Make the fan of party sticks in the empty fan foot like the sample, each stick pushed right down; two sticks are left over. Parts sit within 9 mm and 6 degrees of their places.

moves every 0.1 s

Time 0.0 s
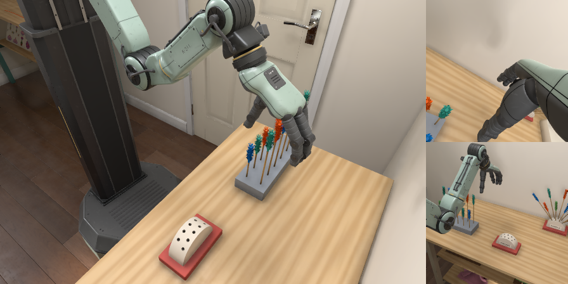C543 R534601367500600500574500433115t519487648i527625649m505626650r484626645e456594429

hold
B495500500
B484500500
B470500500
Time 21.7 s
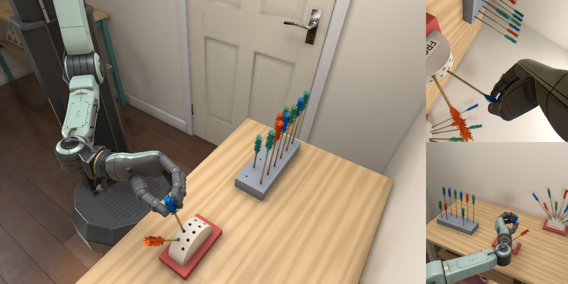C543 R478627341558515420582485556012t520540649i528571650m505571650r484570646e401609452

R500502501
hold
hold
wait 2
R502500500
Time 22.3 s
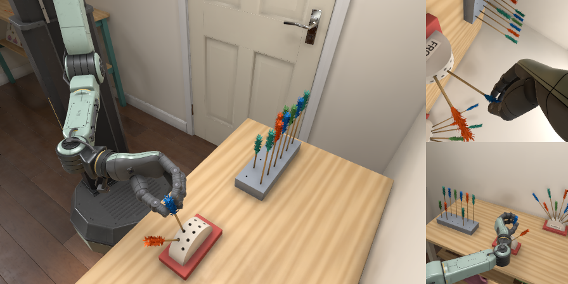C543 R478628342557514419582486556012t520540649i528571650m505571650r484570646e401609453

R502501500
R502502500
R501503500
R500504501
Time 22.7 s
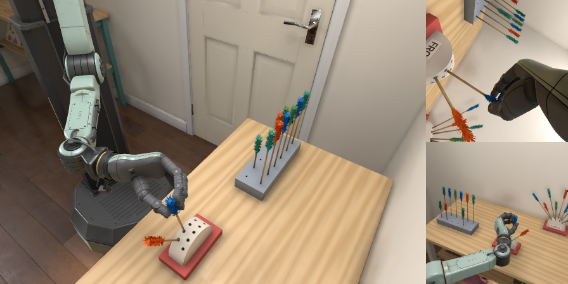C543 R479629342557514419582486556012t520540649i528571650m505571650r484570646e402609452

R500505501
hold
R501501500
hold
hold
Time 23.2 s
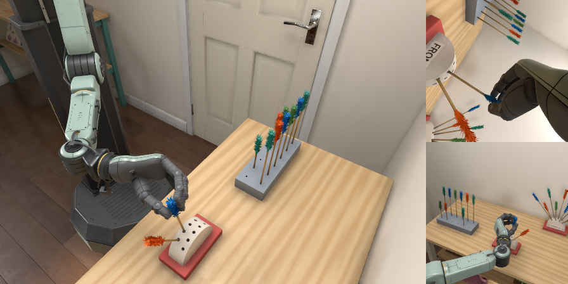C543 R479630342557514419582486556012t520540649i528571650m505571650r484570646e402609452

R500504501
R500509502
R500511501501500499500
R500511500502500499500
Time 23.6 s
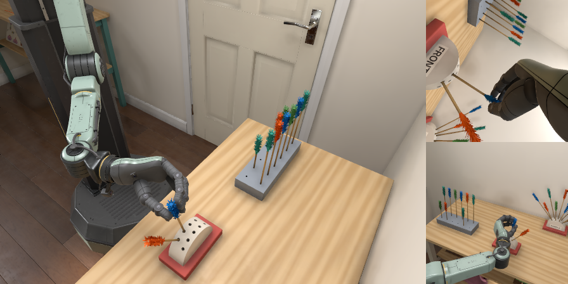C543 R479633342557514419582485556012t520540649i528571650m505571650r484570646e402609452

R499509499502500498500
R498506499502500498500
R498503500502500499500
R500501500
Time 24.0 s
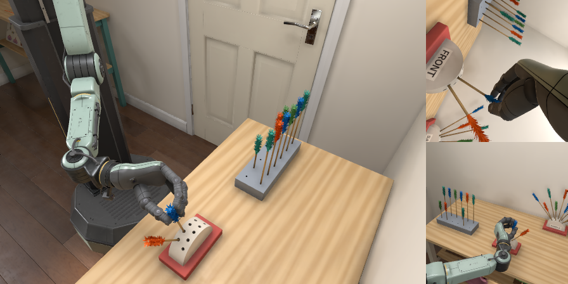C543 R479636342558515420581481555012t519540649i528571650m505571650r484570646e402608451

hold
hold
Rm500499500
Rt500501500i500499500
Rt500499500i500501500m500501500r500501500
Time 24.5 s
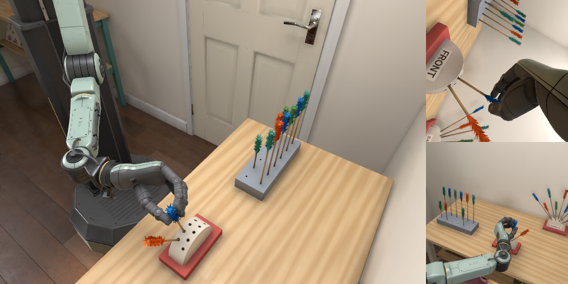C543 R479636342558516420581481555013t519539649i528571650m505571650r484570646e402608451

hold
Rt500499500i500501500m500502500r500502500
Rt500499500i500502500m500502500
Rt500497500i500503500m500504500r500503500
Rt501496500i500505500m500504500r500506500
hold
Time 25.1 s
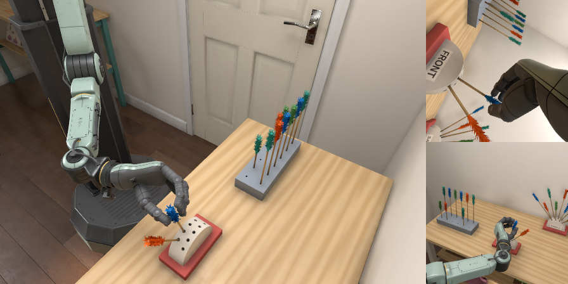C543 R479636342558516420581481555020t519536649i528575650m505575650r484574646e402608451

Rt501499500m500502500
hold
hold
R499500502
R493498509
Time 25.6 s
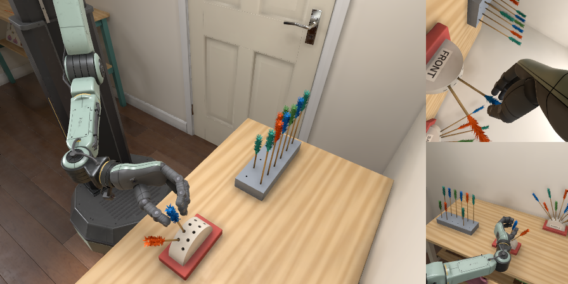C543 R479636342558516420581481555023t520535649i528577650m505577650r484577646e402608451

R488497519
R491497528499498500500
R499498535498496500500
R513501539498494501500
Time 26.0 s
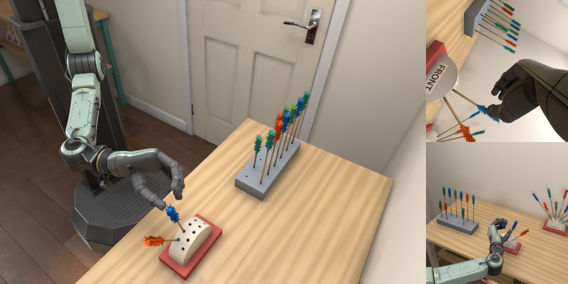C543 R476635354560515421580482558023t520535649i528577650m505577650r484577646e399611462

R524504541498493501500
R530505541497492501500
R531505540497491501500
R531505540497491501500
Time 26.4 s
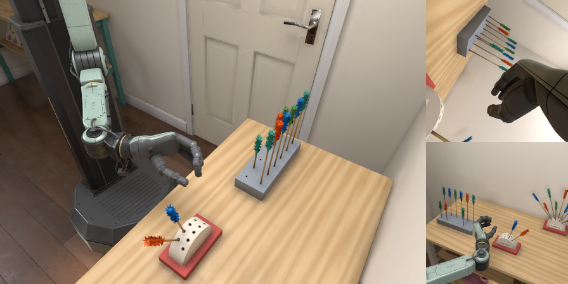C543 R488637372568513428573486567023t520535649i528577650m505577650r484577646e398613471

R532506540497491501500
R532506539498491501500
R532505539498491501500
R532505540498491501500
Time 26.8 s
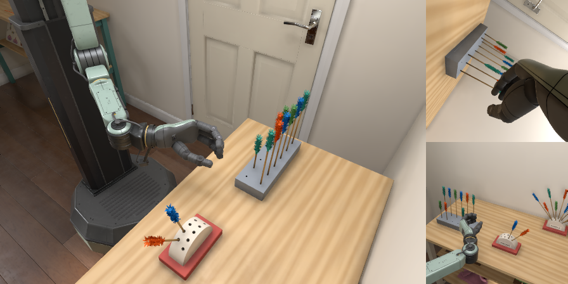C543 R502639391577512437564490576023t520535649i528577650m505577650r484577646e398613476

R532505540498492501500
R531505540498492501500
R531505541498493501500
R531505541498493501500
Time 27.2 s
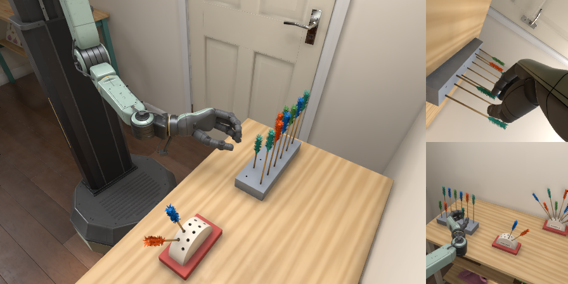C543 R515641407582512444557493582023t520535649i528577650m505577650r484577646e398613478

R531504541498493500500
R531504540499494500500
R531505541499494501500
R531505541499495501500
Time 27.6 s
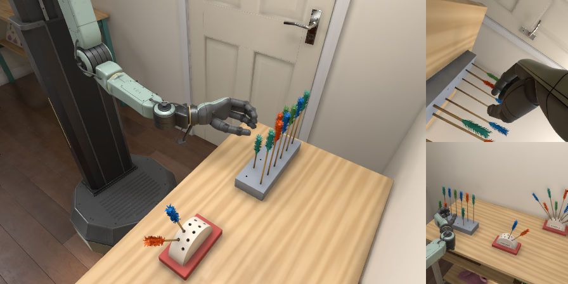C543 R530643428587511452548496587023t520535649i528577650m505577650r484577646e399613478

R531504541499496500500
R530504540499496500500
R528504537
R522503529500498500500
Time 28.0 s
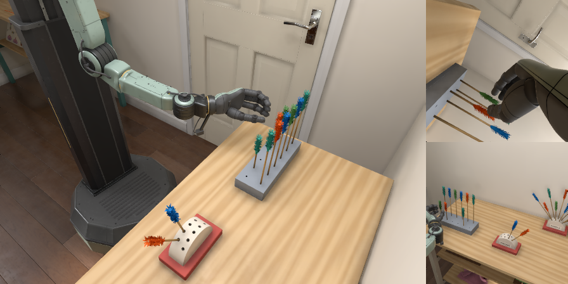C543 R543645446589510456545498589023t520535649i528577650m505577650r484577646e404613478

R515503520
R508501509
R503500502
hold
